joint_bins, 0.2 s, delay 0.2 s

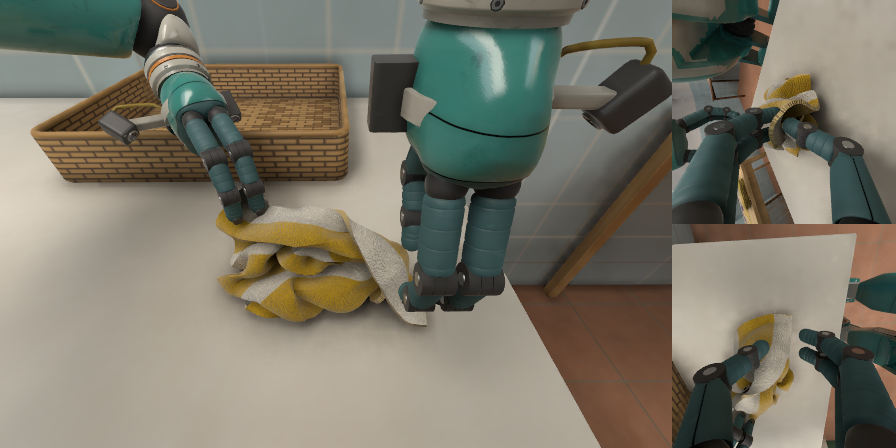R joints 84 44 -79 121 80 -84 -86, 333 -63 85, 1 -1 -100, -100 -1 -1, 33, tips 0 -25 146, 12 24 147, -12 24 147. L joints 71 34 -68 54 -54 99 65, 415 93 64, -67 -46 -58, 47 33 -82, 1, tips 0 7 140, 12 -10 143, -12 -11 143. Torso joints 483. Base. Head 0 42. Camera 192 0 246, 74 0 -67, 0 -100 0

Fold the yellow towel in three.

128 128 128 128 128 128 128 66 128 128 128 128 128 128 128 128 128 128 128 128 128 128 128 128 0 128 120 125 128 135 125 128 136 125 128 128 128 128 128 128
